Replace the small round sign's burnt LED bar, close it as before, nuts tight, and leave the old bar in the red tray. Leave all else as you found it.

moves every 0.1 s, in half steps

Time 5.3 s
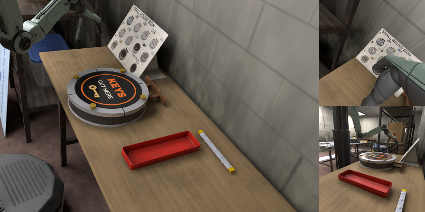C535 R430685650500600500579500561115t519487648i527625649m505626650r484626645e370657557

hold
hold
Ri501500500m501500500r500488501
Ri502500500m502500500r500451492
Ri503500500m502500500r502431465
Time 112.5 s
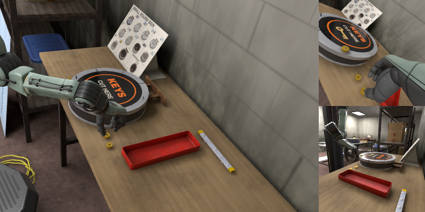C535 R476702488500600499568500573033t519530648i531582650m508582650r487549579e382654495

R482470532502552501500
R479476535500560500500
R476482537500564500500
R476486537500564500500
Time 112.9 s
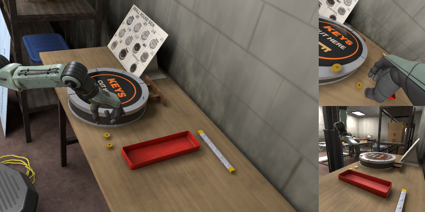C535 R471697496500600500594500535033t519530648i531582650m508582650r487549579e368663505

R476490537500562500500
R477494535500560500500
R480494534500560500500
R479492535500560500500
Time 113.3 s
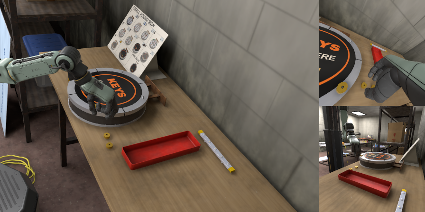C535 R467695502500600500600500495033t519530648i531582650m508582650r487549579e357667513

R479492535500560500500
R479494535499562502500
R479492535499562502500
R478492537500564500500
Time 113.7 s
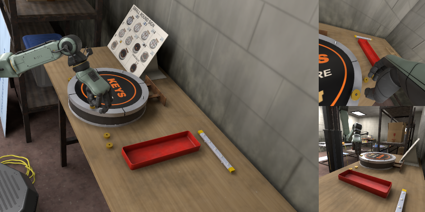C535 R462693511500600500584500445033t519530648i531582650m508582650r487549579e354668518

R476492537502566501500
R476494537501564502500
R479496535499560502500
R486506527499546504500
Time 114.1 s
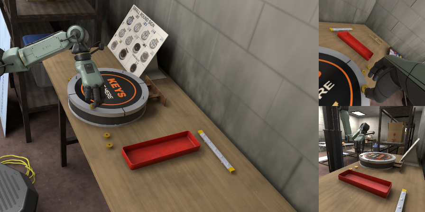C535 R457692519501600500550499413033t519530648i531582650m508582650r487549579e359667523

R491516516501528504500
R496514507501514502500
hold
hold
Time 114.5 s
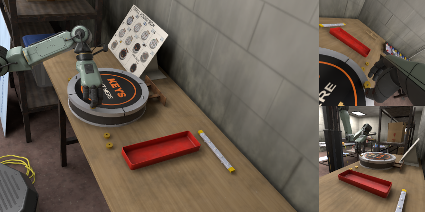C535 R456694520500600500541500409033t519530648i531582650m508582650r487549579e361666525

hold
R498510499
R498522499500498500500
R498526499
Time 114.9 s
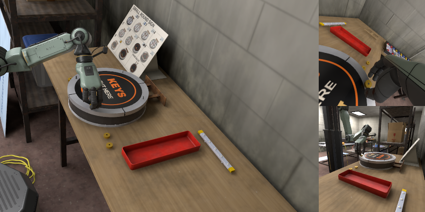C535 R456696520500600500542500409033t519530648i531582650m508582650r487549579e360666525

R500524500
R500514500
hold
hold
Rt500501500i500499500m500498500
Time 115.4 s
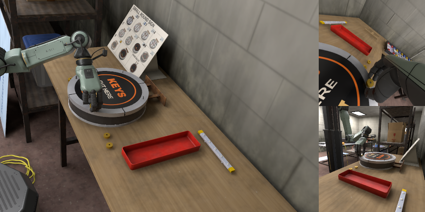C535 R456699520500600500542500409033t519530648i531582650m508582650r487549579e359667525

Rt500504500i500496500m500495500
Rm500495500
Rt500504500i500496500m500495500
Rt500504500i500496500m500495500
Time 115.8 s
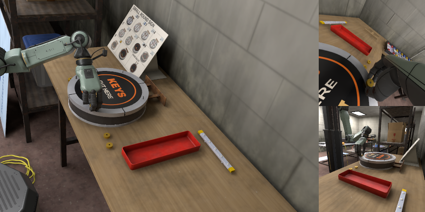C535 R456699520500600500542500409024t519534648i531578650m508577650r487549579e359667525

Ri500496500m501495500
Rt500499500i500496500m500499499
Ri500498500m500500499
R500502500t501509498i499497499m500494498r500500499
Rt502519495i498493497m500490496r500500496
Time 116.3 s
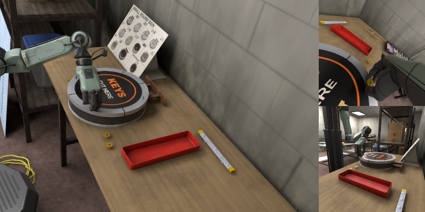C535 R456700520500600500542500409019t520536648i531574650m508574650r487549579e359667525

R499500502500498500500i499493497
R500500500500486500500t501517495i499493498m499491497r500500496
R500500500500470500500r500500497
R500500500500450500500t501519494i499491497m499490496r500500497
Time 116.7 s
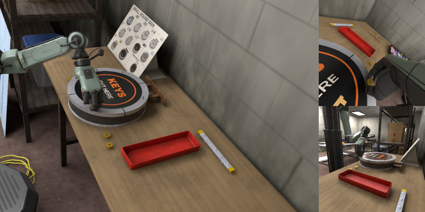C535 R456700520500600500557500418017t520537648i531575649m508573650r487549574e356667523

R500500500500436500500t501520494r500501497
R500500500500432500500t501521493i498490497m500489495r500501497
R500500500501432498500t501523492i498489497m500488495r500501497
R498500499501432498500r500501497
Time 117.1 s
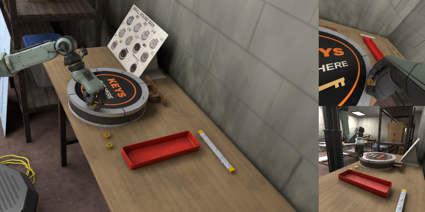C535 R456700520500600499590500457017t520538648i531575650m508573650r487550570e347669519

R498500499500432500500
R500500500500434500500i498488496r500501498
R500500500502438501500
R500498500502456499500
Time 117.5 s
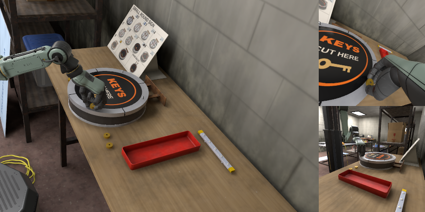C535 R456700520500600499600500498017t520538648i531575650m508572650r487551567e344670517

hold
hold
Rt500521493i499489496m499490495
Rt500509498i499495499m500495498
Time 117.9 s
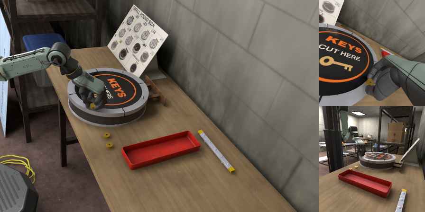C535 R456699520500600500600500506017t520538648i531574650m508572650r487551567e344670516

R498500501499500502500t500499500i499500500m501500500
Ri500501500m500501500
hold
Rt500499500i500501500m500500499
Rt500498500i500502500m500501500
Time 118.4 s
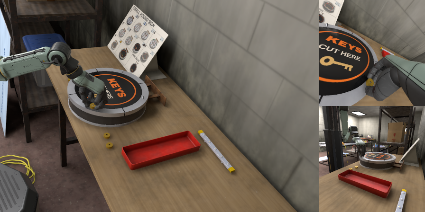C535 R456699520500600500600500506022t520535648i531577650m508575650r487551567e344670516

Rt500495500i500506500m500506500r500499502
R500500500m500509500r500498506
Rt499497500i500503500m500507500r500499506
Rm500502500r500499507
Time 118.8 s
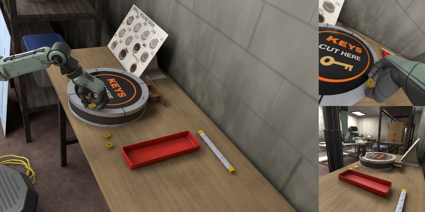C535 R455699520500600500600500506033t520531648i531582650m508583650r487549572e345670516

Rr500499506
Rr500499505
R514498489
R532498476
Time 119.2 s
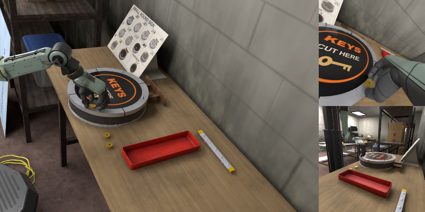C535 R457699519500600500600500506033t519530648i531582650m508583650r487548579e346670516

R544498478r500500501
R550500488
R545498511
R531498534t503503500
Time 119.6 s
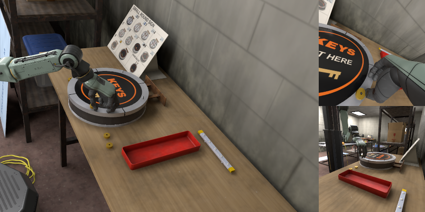C535 R467699517499600500600501506034t517530648i531582650m508583650r487548580e355668515

R514500552t502501500
R498502564
R477500541
R458498502
